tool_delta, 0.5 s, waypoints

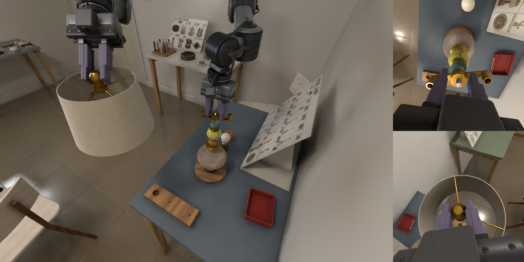R -209 168 348, 4 69 -72, -100 -1 -6, 26. L 66 362 472, 0 100 0, 87 0 -50, 37. Base. Camera 1428, 0 68 73, 100 0 0

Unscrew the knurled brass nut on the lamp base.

R501500499501500499489 L499500499500500499478 B500500500
